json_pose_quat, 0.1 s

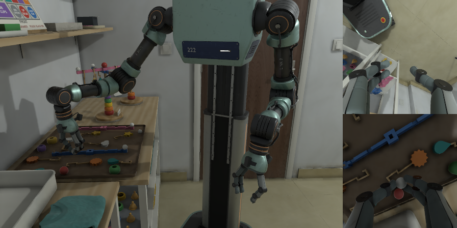R 446 -455 902, -11 1 -99, -13 99 2, 13, tips 0 -15 144, 12 16 146, -12 14 146. L 328 225 846, 20 -11 -97, 49 87 0, 42, tips 0 30 145, 12 -29 146, -12 -29 147. Base. Camera 1099 389 1390, -82 -47 -33, -49 87 -2
{"right": {"position": [0.446, -0.455, 0.902], "rotation": [0.053, 0.064, -0.996, -0.006], "gripper": 0.013, "thumb": [0.000, -0.015, 0.144], "index": [0.012, 0.016, 0.146], "middle": [-0.012, 0.014, 0.146]}, "left": {"position": [0.328, 0.225, 0.846], "rotation": [0.111, 0.251, 0.961, -0.030], "gripper": 0.042, "thumb": [0.000, 0.030, 0.145], "index": [0.012, -0.029, 0.146], "middle": [-0.012, -0.029, 0.147]}, "base": [0.000, 0.000, 0.000]}

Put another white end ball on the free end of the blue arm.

{"right": {"position": [0.436, -0.519, 0.903], "rotation": [0.038, -0.001, -0.999, -0.013], "gripper": 0.000, "thumb": [0.000, -0.005, 0.140], "index": [0.012, 0.007, 0.143], "middle": [-0.012, 0.008, 0.143]}}
